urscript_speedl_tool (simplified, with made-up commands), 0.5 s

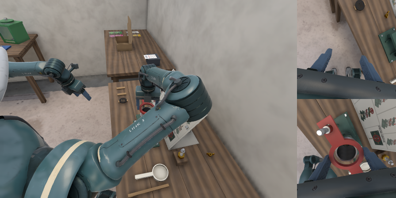R 21 522 515, 1 100 1, 100 -1 -2, 79. L -316 508 568, 20 94 28, 90 -7 -42, 70. Base. Camera 749, 4 67 74, 100 -5 0

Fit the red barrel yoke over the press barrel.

right: speedl(in_tool([0.001, 0.000, 0.056, 0.00, 0.00, 0.00]), a=5)
right: rq_move(95)
left: speedl(in_tool([0.000, 0.000, 0.000, 0.00, 0.00, 0.00]), a=5)
left: rq_move(92)
set_base([0.000, 0.000, 0.000])
